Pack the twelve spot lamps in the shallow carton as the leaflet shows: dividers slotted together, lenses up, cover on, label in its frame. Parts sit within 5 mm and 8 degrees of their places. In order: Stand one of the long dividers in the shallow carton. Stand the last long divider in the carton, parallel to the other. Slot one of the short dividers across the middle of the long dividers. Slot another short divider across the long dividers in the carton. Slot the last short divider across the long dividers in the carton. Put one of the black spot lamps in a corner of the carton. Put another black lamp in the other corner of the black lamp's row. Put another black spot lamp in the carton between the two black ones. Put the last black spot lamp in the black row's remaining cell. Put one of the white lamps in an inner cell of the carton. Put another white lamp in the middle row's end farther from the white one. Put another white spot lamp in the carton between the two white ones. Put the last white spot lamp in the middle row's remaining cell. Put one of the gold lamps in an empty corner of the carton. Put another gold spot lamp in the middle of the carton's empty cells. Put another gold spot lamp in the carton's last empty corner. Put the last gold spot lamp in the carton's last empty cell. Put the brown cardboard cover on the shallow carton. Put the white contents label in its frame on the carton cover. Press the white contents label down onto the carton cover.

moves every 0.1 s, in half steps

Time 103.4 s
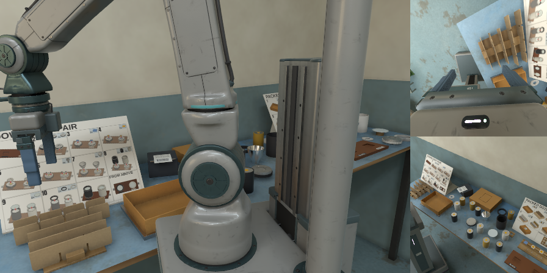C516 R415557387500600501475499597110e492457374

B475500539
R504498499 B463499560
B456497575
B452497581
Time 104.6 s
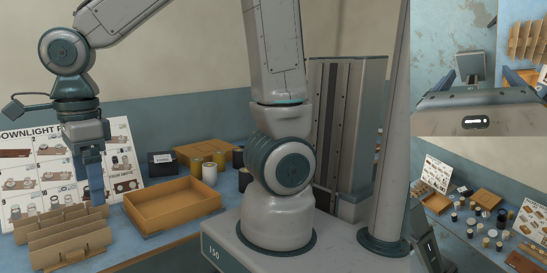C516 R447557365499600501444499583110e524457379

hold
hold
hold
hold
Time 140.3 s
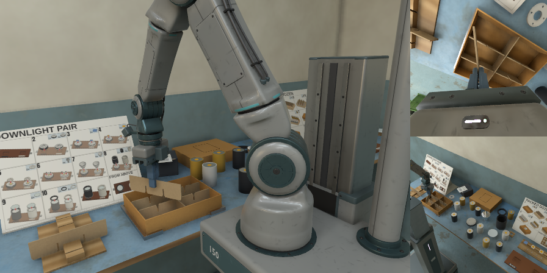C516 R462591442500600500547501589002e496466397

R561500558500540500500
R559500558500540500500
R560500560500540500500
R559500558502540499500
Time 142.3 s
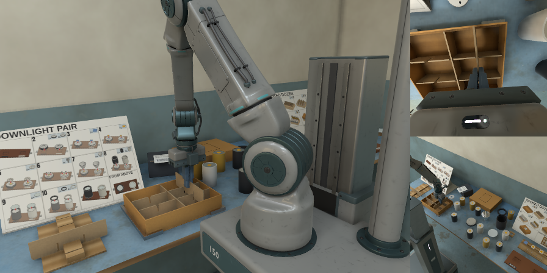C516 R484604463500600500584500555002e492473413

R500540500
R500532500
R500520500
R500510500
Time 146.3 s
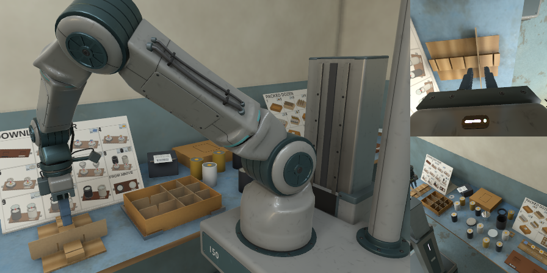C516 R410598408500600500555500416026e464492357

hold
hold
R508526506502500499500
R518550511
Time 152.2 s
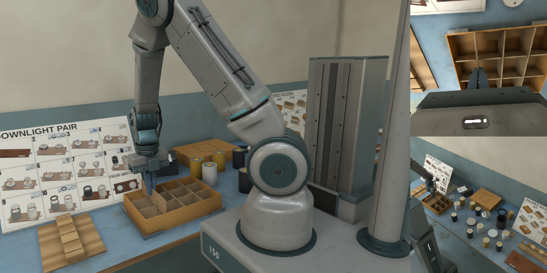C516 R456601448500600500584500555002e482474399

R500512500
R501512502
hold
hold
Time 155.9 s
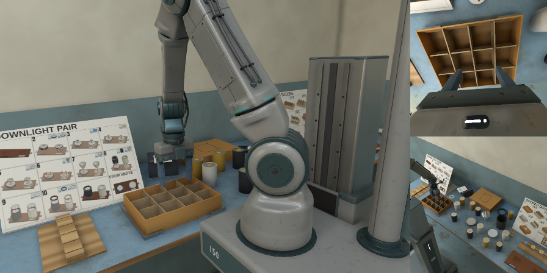C516 R478594455500600500586500551078e493468401

R609492538500508500500
R609492538499508498500
R611492537501506497500
R605492537502506499500
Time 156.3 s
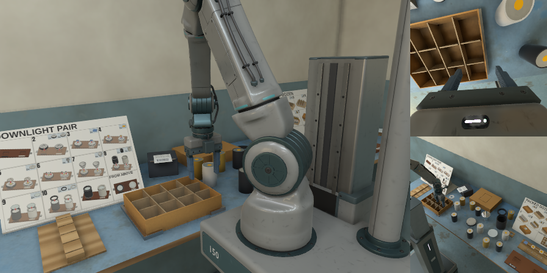C516 R500593462500600500588500547078e502466407

R588494530500506500500
R566496522
R535498512
hold
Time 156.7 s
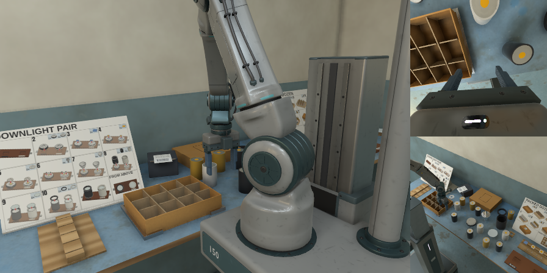C516 R512592466500600500589500545078e507465411

hold
hold
hold
hold
B496500500
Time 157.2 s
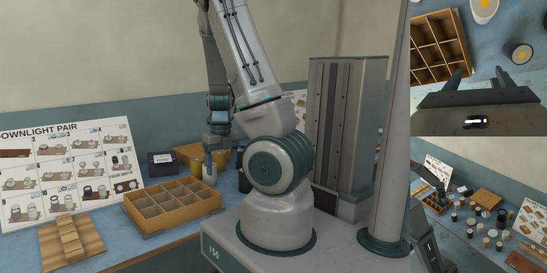C516 R511592466500600500589500545078e507465411

B490500500
B481500500
B473500500
B465500499
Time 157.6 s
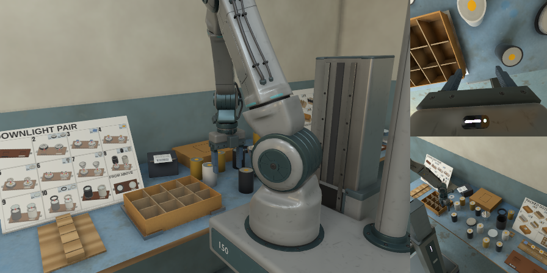C516 R518592470500600500589500545078e512465414

B458500499
B451500499
B445500499
B440500499
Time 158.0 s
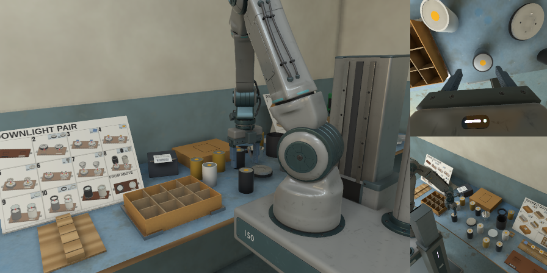C516 R535592482500600500589500545078e527465425

B435500500
B430500500
B426500500
B424500499
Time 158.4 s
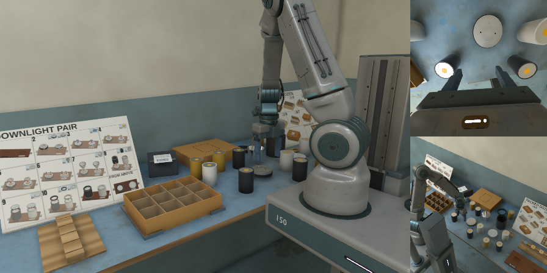C516 R558592497500600500589500545078e550465440

B423500499
B422500499
B421500499
B421500499
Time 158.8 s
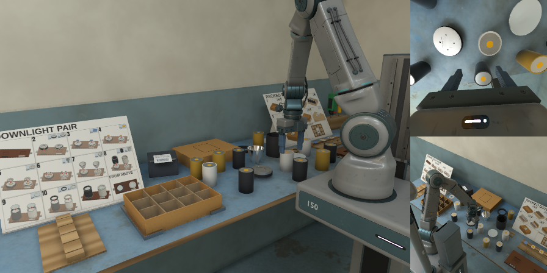C516 R584592515500600500589500545078e576465457

B423500499
B426500500
B430500500
B434500500
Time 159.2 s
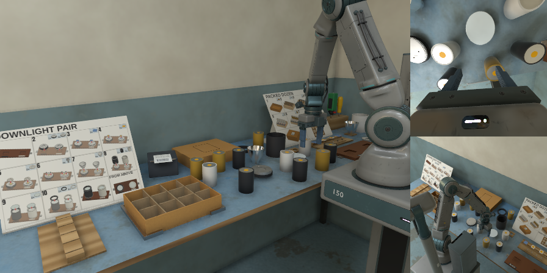C516 R609592531500600500589500545078e601465474

B439500499
B444500499
B450500499
B457500500
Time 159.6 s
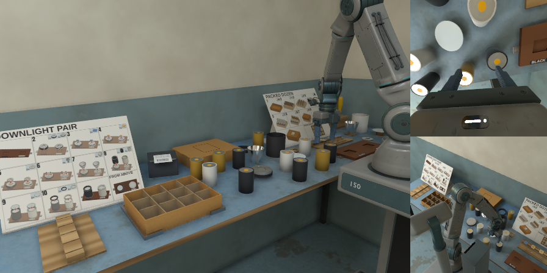C516 R627592543500600500590500545078e620465486

B464500500
B471500500
B479500500
B488500500
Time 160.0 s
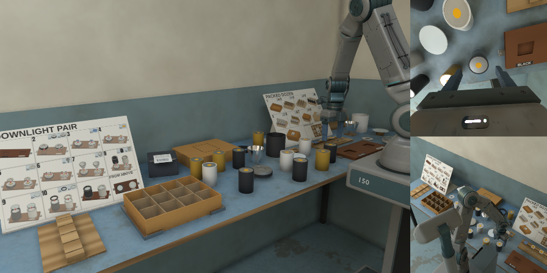C516 R636592549500600500590500545078e630465493

hold
hold
hold
hold
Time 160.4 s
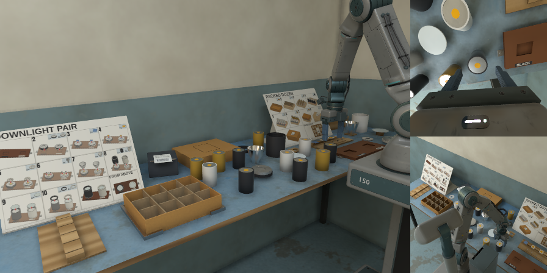C516 R636592549500600500590500545078e631465494

R497518503
R493538504
R493552504
R498550501
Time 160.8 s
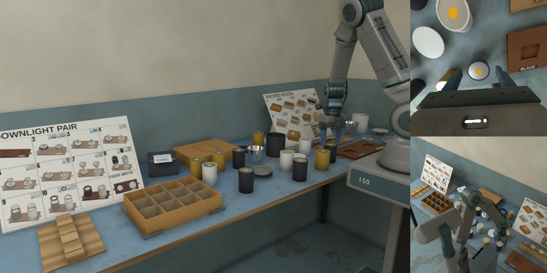C516 R635600550500600500590500545078e628468499

R501540497
R500530500
R500516500
hold
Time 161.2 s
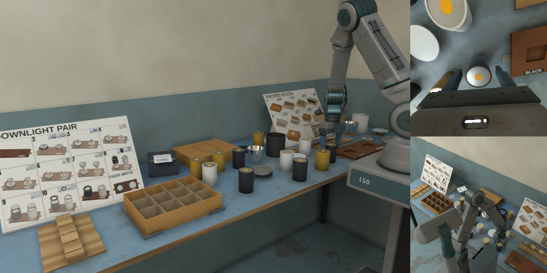C516 R635605550500600500589500545078e627471504

hold
hold
hold
R500500500500498500460
R500500500500498500460
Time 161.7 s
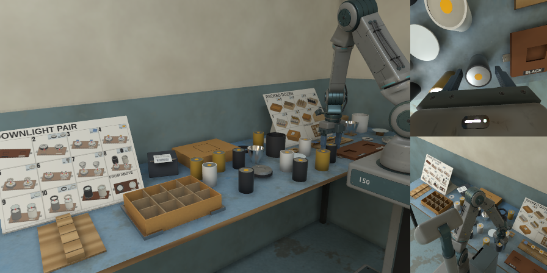C516 R635605549500600500589500545061e627471504

R500500500500500500460
R500500500500502500490
R498482501500500500490
R498448501500500500490
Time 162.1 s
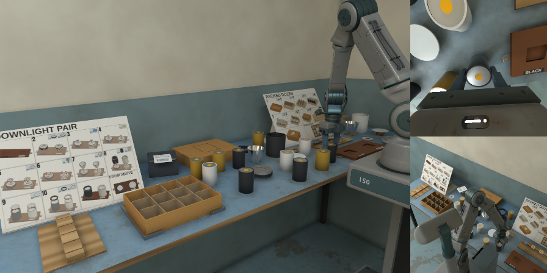C516 R635604549500600500589500545054e627471503

R492414496
R481394487
R462398473
R440412457
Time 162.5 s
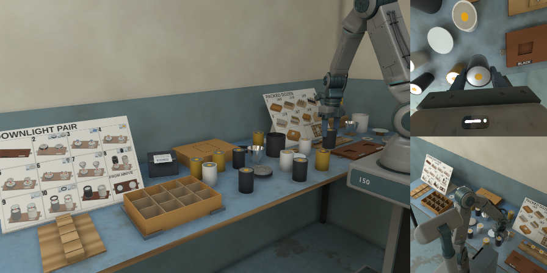C516 R632585547500600500589500545054e634462487

R421438444
R407464436
R402486431
R400496427
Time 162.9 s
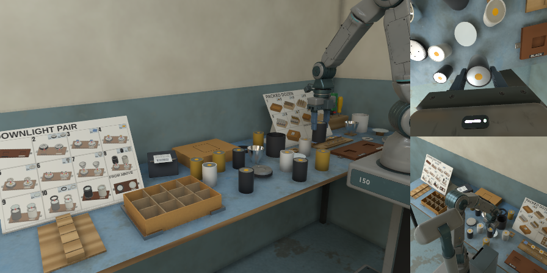C516 R614577535501600500589499545054e640459475

R401500429
R401502429
R399502430
R401502429
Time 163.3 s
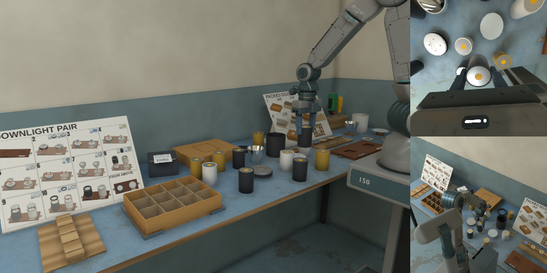C516 R594577521500600500589500545054e636459471

R401502429
R401502429
R399502430
R401502429
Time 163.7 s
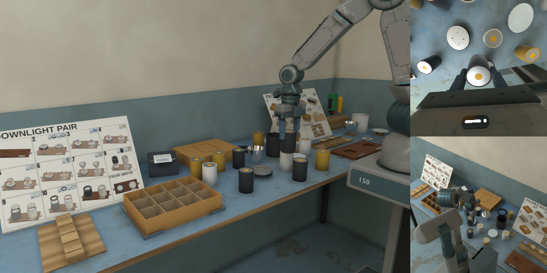C516 R574577507500600500589500545054e627462466

R401502429
R401502429
R399502430
R399502430
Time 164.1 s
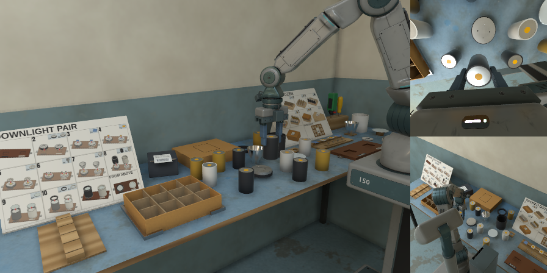C516 R554578493500600500589500545054e616466460

R401502429
R401502429
R401502429
R399502430
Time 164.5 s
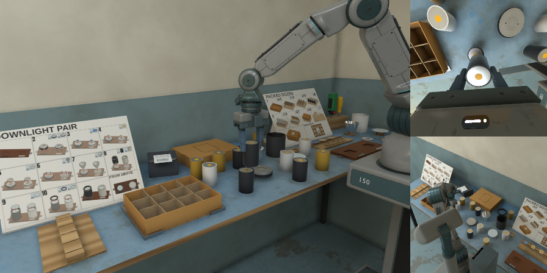C516 R534578479500600500590500545054e605474453

R399502430
R400502432
R401504429
R401502429500502500500
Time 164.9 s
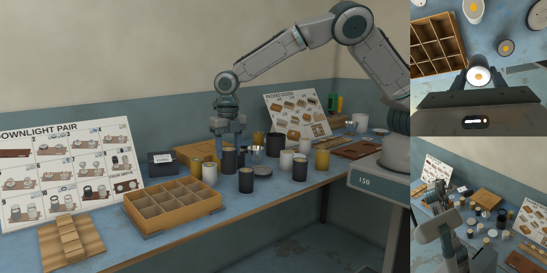C516 R514579465500600500590500545054e593485448

R410502437
R427502450
R454502469
R479498486
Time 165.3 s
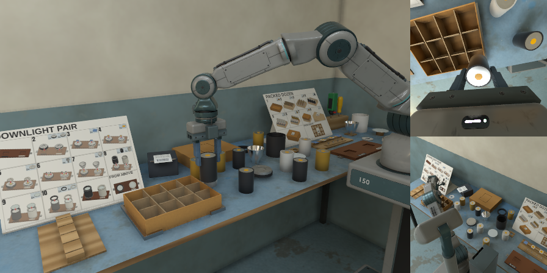C516 R499580454501600500590499544054e583497445

hold
hold
hold
hold
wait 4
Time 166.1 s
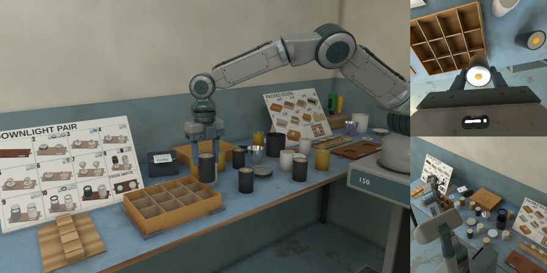C516 R498579454500600500590500544054e583498445

R500526500
R501552497
R501562497
R499550498
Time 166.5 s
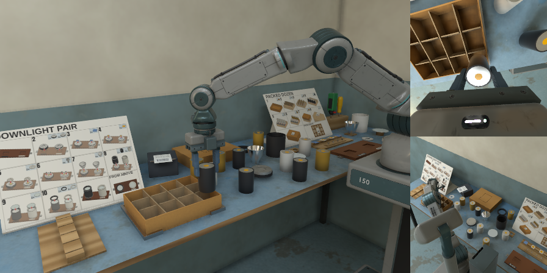C516 R498589454500600500590500544054e581500444

R500542500
R502544499
R502548499
R502550499
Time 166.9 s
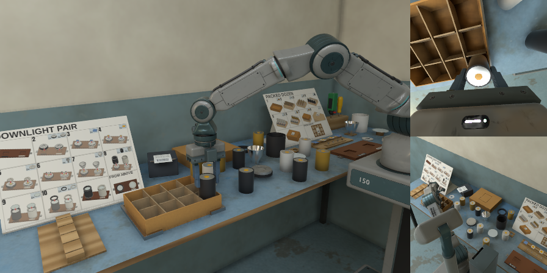C516 R498598453500600500590500544054e579504443

R501542502
R500528500
R500512500
hold
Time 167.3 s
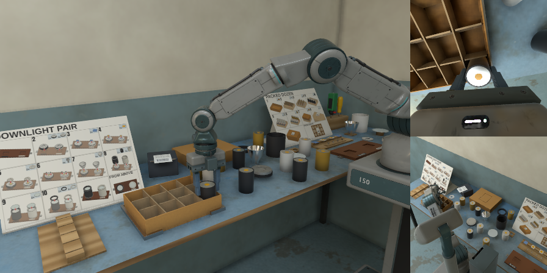C516 R498603453500600500590500544054e577507443

hold
hold
R501498502498500501524
hold
hold
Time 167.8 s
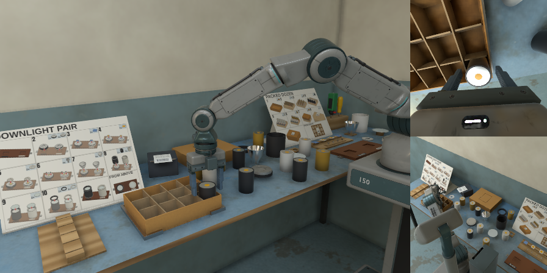C516 R498603454500600499590500544078e577507444

hold
R500496500
R500468500
R503436501
R518420509
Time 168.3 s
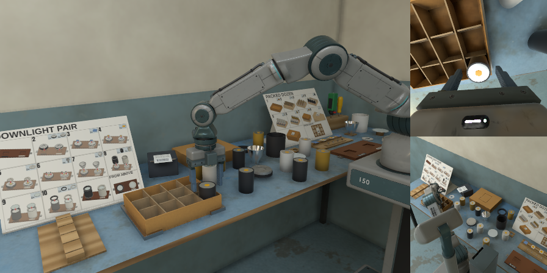C516 R498597454500600499590500544078e579504444

R538430521
R567456539
R590482550
R603496559502500499500
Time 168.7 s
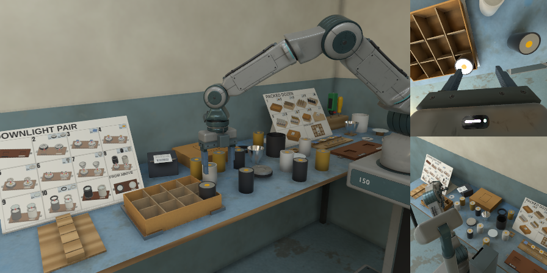C516 R510588460500600499590501544078e588490446

R606498560
R606498560
R607498562
R604498561
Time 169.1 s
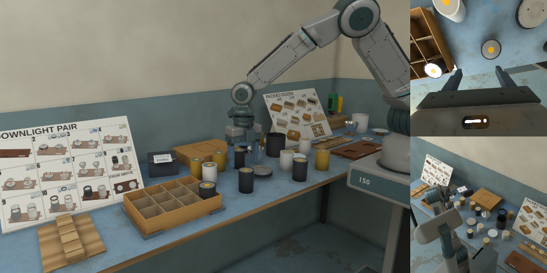C516 R531588472499600500590501544078e600478451

R606498560
R606500560
R606500560
R604498561
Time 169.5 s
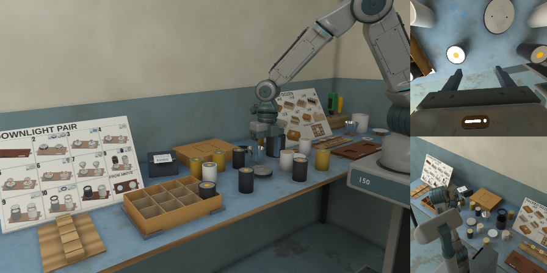C516 R553588484499600500590501544078e611469457

R603498559
R604498561500502500500
R604500561
R602500559
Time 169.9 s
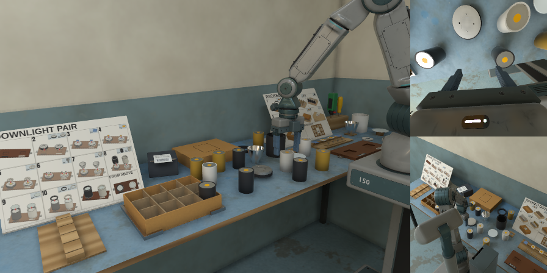C516 R573587496499600500590501543078e623463464

R595502553
R569516538
R542530524
R516526510
